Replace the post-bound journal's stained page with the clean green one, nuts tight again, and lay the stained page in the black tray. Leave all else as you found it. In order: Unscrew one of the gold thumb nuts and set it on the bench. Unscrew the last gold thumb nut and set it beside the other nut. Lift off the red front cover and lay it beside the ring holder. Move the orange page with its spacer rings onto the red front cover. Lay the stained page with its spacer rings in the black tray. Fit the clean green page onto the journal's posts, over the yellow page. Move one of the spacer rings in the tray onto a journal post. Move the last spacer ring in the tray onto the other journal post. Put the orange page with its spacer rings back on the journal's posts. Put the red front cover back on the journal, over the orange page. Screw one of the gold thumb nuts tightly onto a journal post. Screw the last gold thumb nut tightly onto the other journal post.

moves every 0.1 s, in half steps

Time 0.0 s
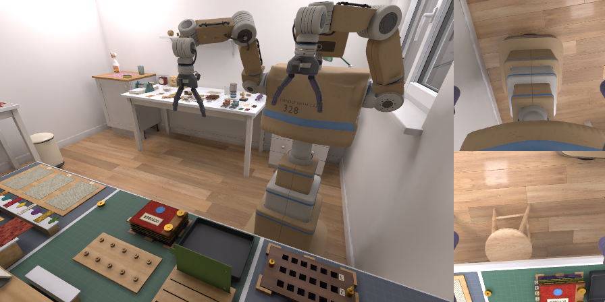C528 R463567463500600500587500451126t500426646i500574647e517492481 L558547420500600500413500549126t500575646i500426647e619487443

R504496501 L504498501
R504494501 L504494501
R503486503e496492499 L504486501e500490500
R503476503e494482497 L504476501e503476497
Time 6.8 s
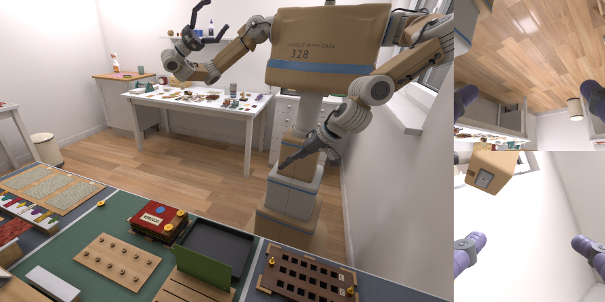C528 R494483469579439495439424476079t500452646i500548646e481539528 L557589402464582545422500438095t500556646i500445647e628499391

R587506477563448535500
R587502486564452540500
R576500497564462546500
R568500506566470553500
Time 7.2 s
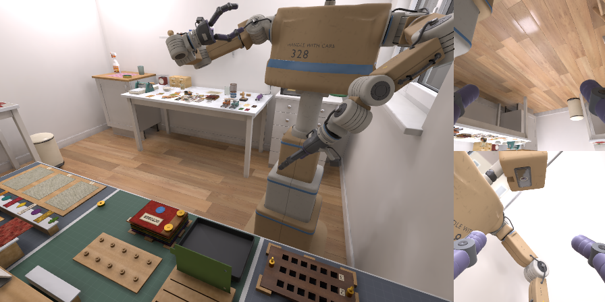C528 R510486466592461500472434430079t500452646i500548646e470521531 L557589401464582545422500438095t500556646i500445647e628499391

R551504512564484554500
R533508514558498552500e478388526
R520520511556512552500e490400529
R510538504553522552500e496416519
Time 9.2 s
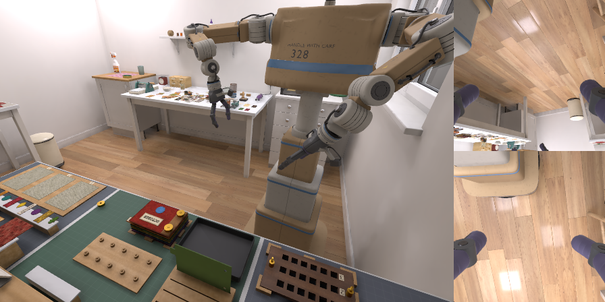C528 R497587485520598495444507417079t500452646i500548646e465499534 L557589402464582545422500438095t500556646i500445647e628499391

R481562556508492538500e501522482
R486546547505492532500e501516482
R491526530502494521500
R498510514
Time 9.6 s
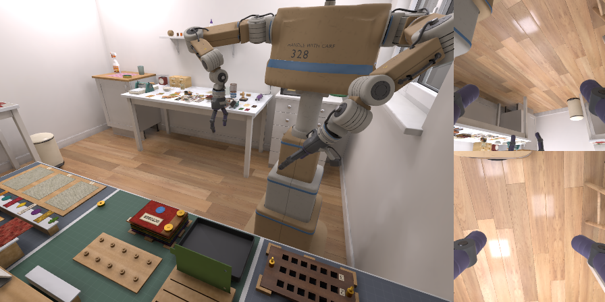C528 R493597494500600500448500414079t500452646i500548646e465503532 L557589401464582545422500438095t500556646i500445647e628499391

L503498503
hold
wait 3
R504496501 L506496503
L507494501
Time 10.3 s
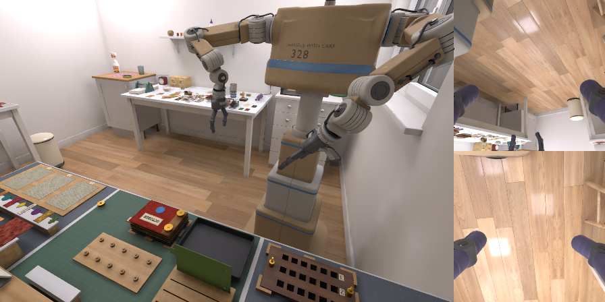C528 R493597494500600500448500414079t500452646i500548646e465503532 L557589402464582545422500438095t500556646i500445647e628499391

R504496501
hold
L503498503
hold
B502498504
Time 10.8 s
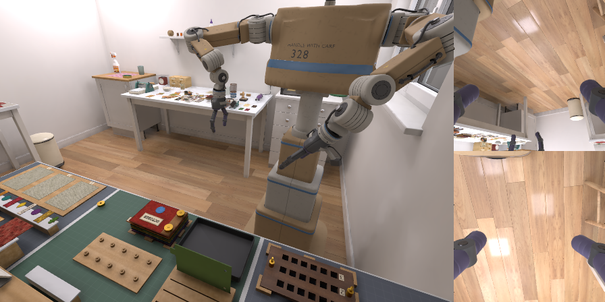C528 R493596494500600500448500414079t500452646i500548646e465503532 L558589402464582545422500438095t500556646i500445647e629498391

B506493512
R501498501501500501500 B511486523
B517480534
B522475544
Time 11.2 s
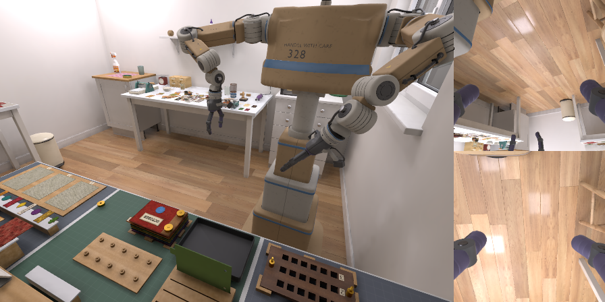C528 R487596486500600500454500411079t500452646i500548646e456503521 L557589398461582542426499433095t500556646i500445647e628499392

R500498500 B528470554
B531466561
B535462568
B538459573
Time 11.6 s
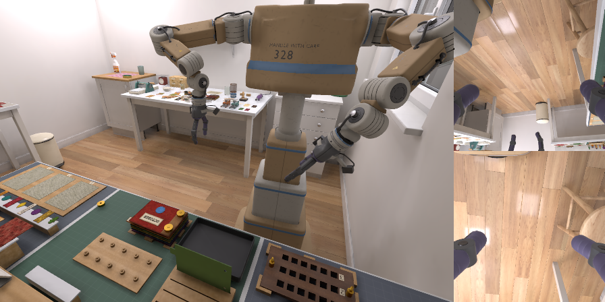C528 R471596460500600500471500404079t500452646i500548646e435503489 L556589386454582534440500420095t500556646i500445647e628499393

B540458576
B540457578
B540458577
B539459575
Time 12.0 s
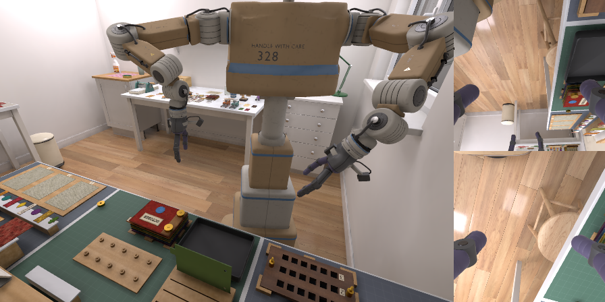C528 R459597423500600500494500400079t500452646i500548646e416503443 L558589371447582523460500408095t500556646i500445647e627498395

B538460573
B535462569
B531467560
B526471552
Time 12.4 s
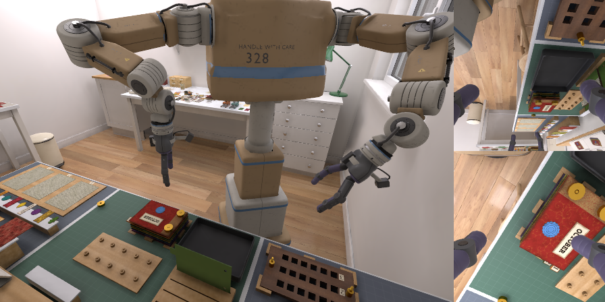C528 R455597392500600500513500401079t500452646i500548646e410503400 L563589360444582512478500403095t500556646i500445647e626498397

B522475543
B517480534
B511487523
B506494512
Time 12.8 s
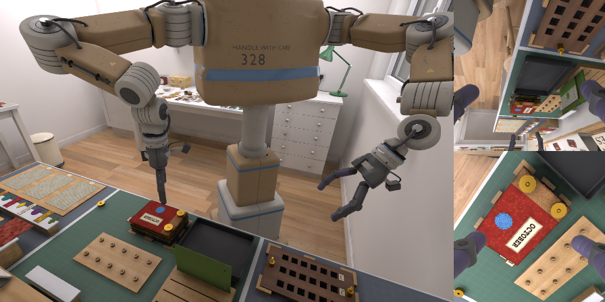C528 R456597371500600500525500403079t500452646i500548646e410503378 L567589353443582505490500400095t500556646i500445647e625498397

hold
hold
hold
hold
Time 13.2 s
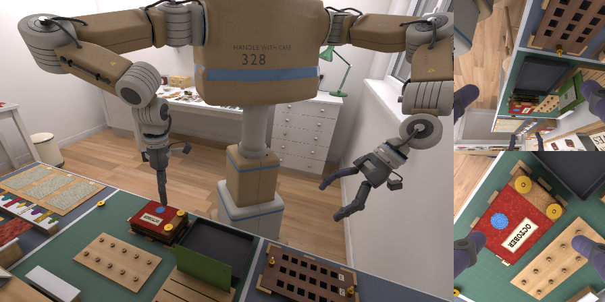C528 R457596371500600500526500403079t500452646i500548646e410503376 L568589354443582505491499400095t500556646i500445647e625498397

hold
hold
hold
R501498501t500502500i500499500
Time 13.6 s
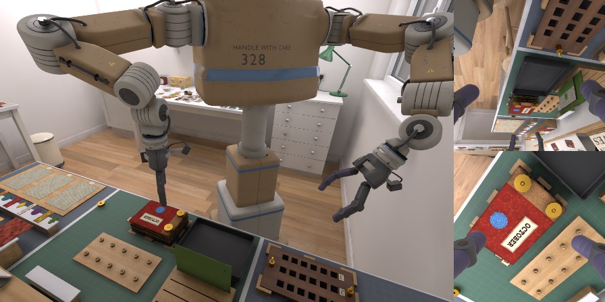C528 R456596371500600500526500403079t500452646i500548646e410503376 L568589353443582505491500400095t500556646i500445647e625498397

R505512488500504500500t500513500i500488500
R510528474500512500500
R514544464500524500500i500488500
R514554461499534499500t500511500i500488500
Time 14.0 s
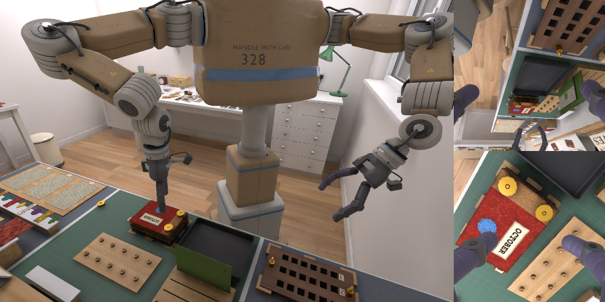C528 R458603365500600501516501401057t500464646i500537647e413506374 L568589353443582505491500400095t500556646i500445647e624498397

R510560474499542499500t500507500i500492500
R504560490497544500500t500509499i500488498
R501554501497540500500t500504500i500496500
R502546504499532499500t500509498i500488497
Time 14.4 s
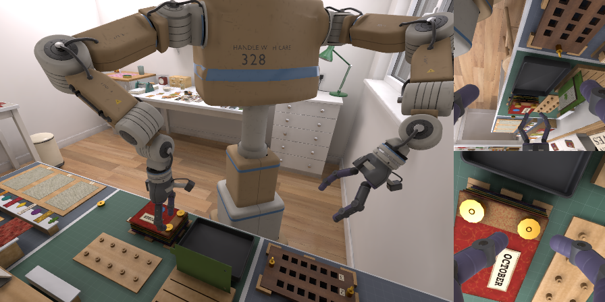C528 R459615361500600500489500401038t500472646i500527646e417513372 L568589353443582505491500400095t500556646i500445647e625498397

R500532503500522500500t500520493i500473490
R500516503t500506498i500491498
R501504501499502499500t500493502i500508503
Rt500487505i500514505
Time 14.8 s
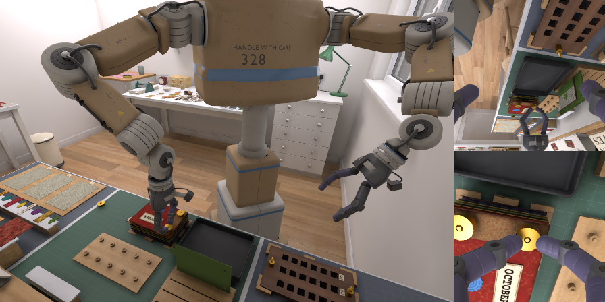C528 R459621361500600500475500403014t500485642i500515643e418516373 L568589353443582505491500400095t500556646i500445647e625498397

R502500504500500500500t500485505i500513504
R502500507t500484505i500505501
Rt500488503i500501500
R502498504t500499500i500498499
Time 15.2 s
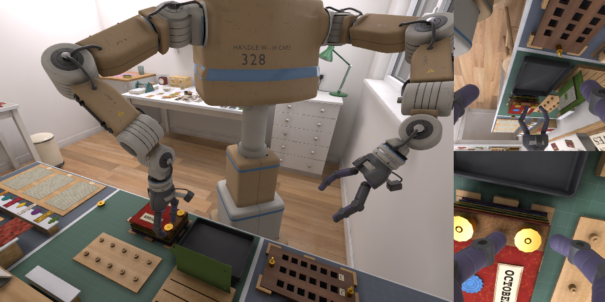C528 R459621361500600500475500403041t500469647i500527647e418516373 L568589353443582505491500400095t500556646i500445647e624498397

R502502507t500512497i500487496
R502504507t500507499i500498500
R502504504t500512497i500485496
Rt500499501i500504502
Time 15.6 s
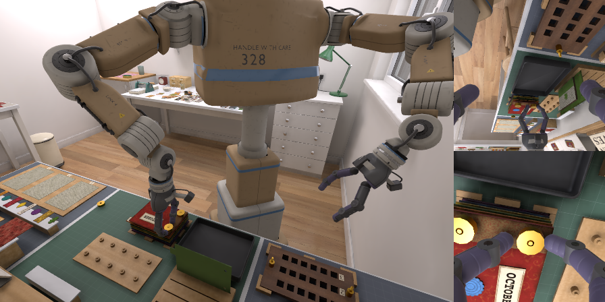C528 R459623362500600500475500403026t500478645i500521645e419517373 L568589353443582505491500400095t500556646i500445647e625498397

Rt500498501
R502498504i500507502
Rt500495501
Ri500506501
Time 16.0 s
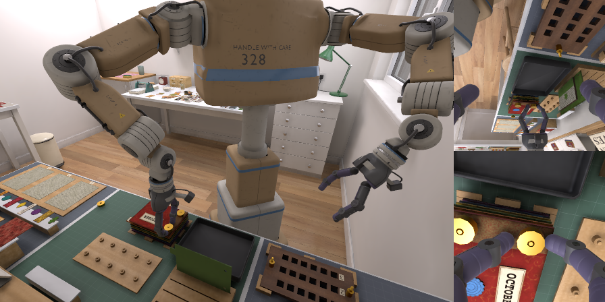C528 R459623362500600500475500403028t500478646i500522646e419517373 L568589353443582505491500400095t500556646i500445647e625498397

Rt500503501i500498501
R500498503t500504500i500496500
R500496503500498500500t500505500
R500496503500496500500t500506500i500495500
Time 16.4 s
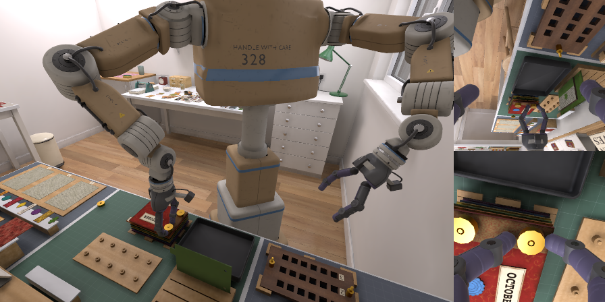C528 R459622362500600500476500403025t500480646i500521647e419517373 L568589353443582505491500400095t500556646i500445647e624498397

R500496503500494500500t500503499i500495499
R502496504499488501500t500507497i500488496
R503496503499478501500t500512495i500480492
R503496503500462500500t500512495i500479491e507492490
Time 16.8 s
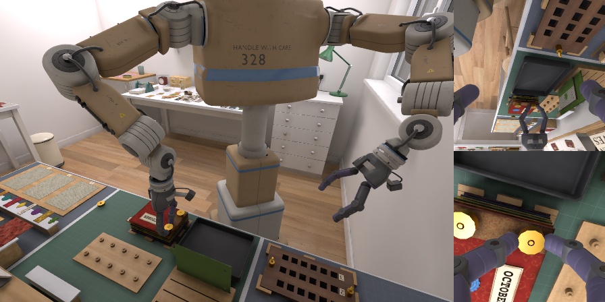C528 R459622362500600500483500401021t500483645i500520647e419517373 L568589353443582505491500400095t500556646i500445647e625498397

R501496501500442500500t500513495i500479491
R503496503500418500500
R503496503500398500500
R502496504500390500500e511490488
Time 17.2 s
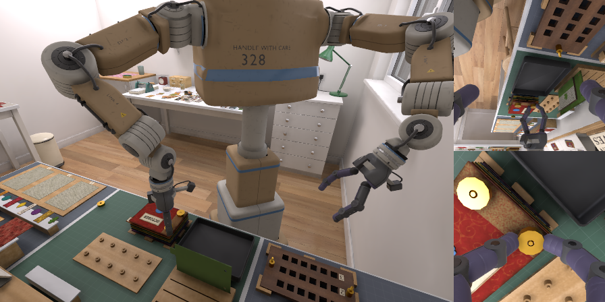C528 R459622362500600500543500410019t500483645i500519646e420515371 L568589353443582505491500400095t500556646i500445647e625498397

R502496504500388500500
R502496504501388501500
R502496504501390501500
R502496504500388500500e512488487
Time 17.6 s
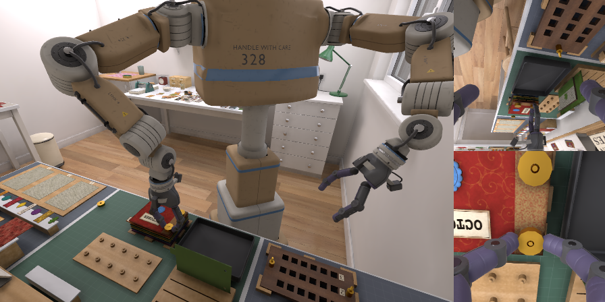C528 R459622362499600500596501472019t500483645i500518646e421513369 L568589353443582505491500400095t500556646i500445647e625498397

R502496504500388500500
R502496504500388500500
R502498504500386500500
R502498504499390501500
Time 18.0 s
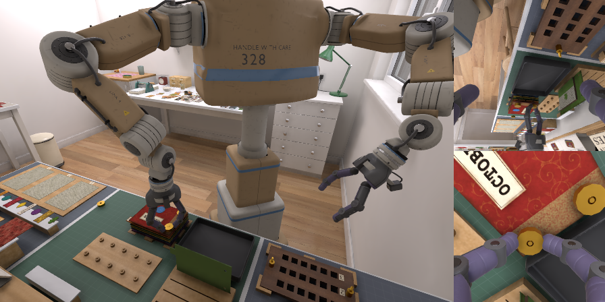C528 R459622362500600499584500554019t500483645i500518646e423511367 L568589353443582505491500400095t500556646i500445647e625498397

R500496506499388501500e506500497
R500496506501388501500e500508503
R500498506501388501500
R500498506500388500500e500502500
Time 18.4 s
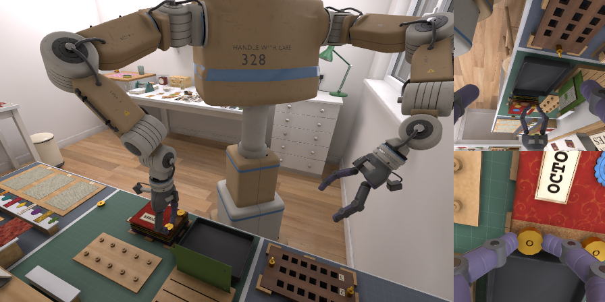C528 R459622362500600499515501599019t500482646i500518646e423511367 L568589353443582505491500400095t500556646i500445647e625498397

R500496506500388500500
R500496506500390500500e503502500
R500496506500388500500
R502496504499386501500e504502498
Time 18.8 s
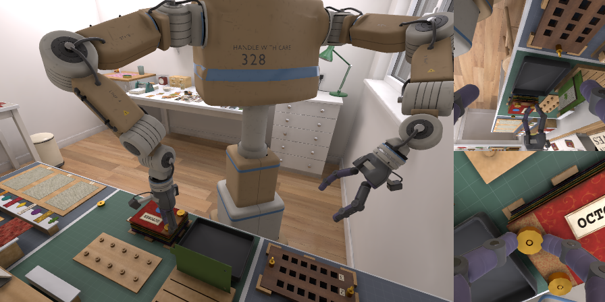C528 R459622362501600499436501576019t500482646i500518646e422511367 L568589353443582505491500400095t500556646i500445647e625498397

R502498504500390503500
R502496504501386501500e506502497
R502496504500388500500e497504503
R500496503500390500500
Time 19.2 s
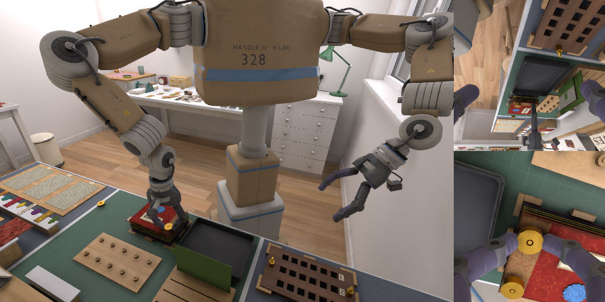C528 R459622362500600500401500514019t500483645i500518646e422511367 L568589353443582505491500400095t500556646i500445647e625498397

R500496503500388500500
R502496504500400500500
R502498504500418500500
R502498504500452500500
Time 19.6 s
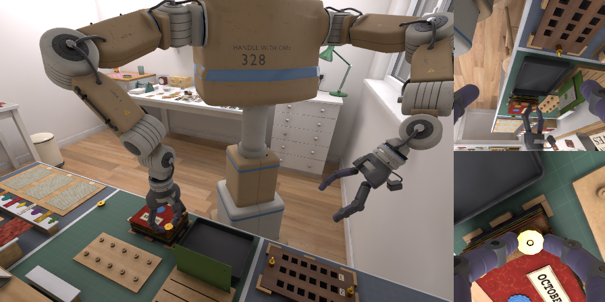C528 R459622362500600500424500436019t500483645i500518646e423510366 L568589353443582505491500400095t500556646i500445647e625498397

hold
R502496504
hold
hold
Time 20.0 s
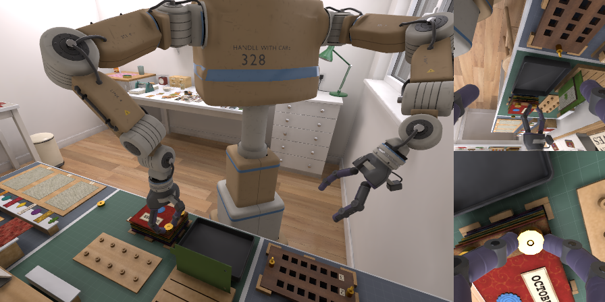C528 R459622362501600500428500430019t500483645i500518646e424509366 L568589353443582505491500400095t500556646i500445647e625498397

R500496503499504501500t500507498i500490497
R500496503499510501500t500499500i500499500
R502496504500528500500t500498500i500502500
R500498503500550500500t500496500i500504500
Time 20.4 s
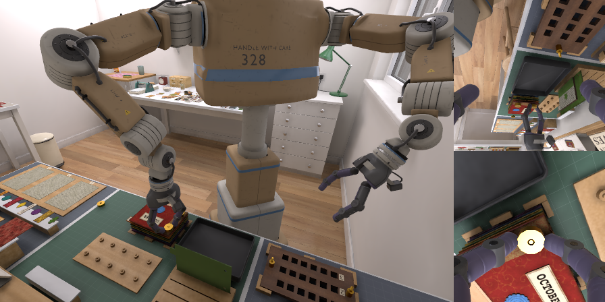C528 R459622362500600500418500442023t500481646i500521647e423510366 L568589353443582505491500400095t500556646i500445647e625498397

R500498503500578500500
R500496503500600500500
R501496501500608500500t500498500
R501498501500614500500t500498500e499508504
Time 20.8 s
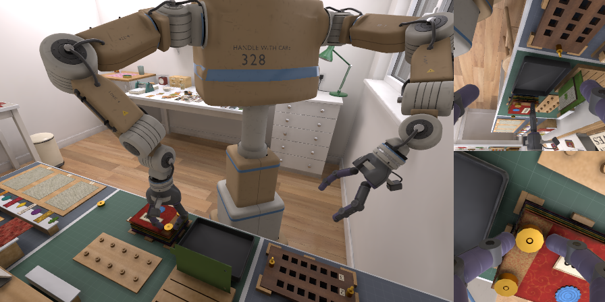C528 R459622362500600500401500513028t500478646i500523646e421512368 L568589353443582505491500400095t500556646i500445647e625498397

R501498501499610499500t500498500
R501496501499610501500t500498500
R500496503500610500500
R501496501499612499500
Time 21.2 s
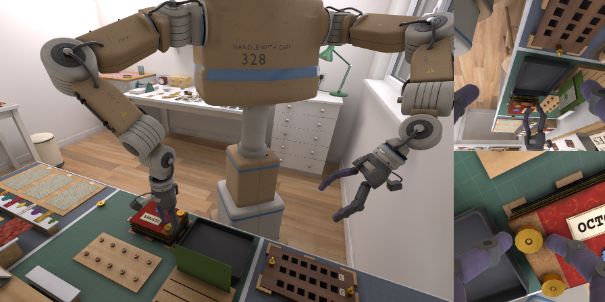C528 R459622362500600499443501582031t500476646i500523646e420514370 L568589353443582505491500400095t500556646i500445647e624498397

R500498503500612500500i500501500
R502498504500612500500e501508501
R502496504500612500500
R503496503500612500500
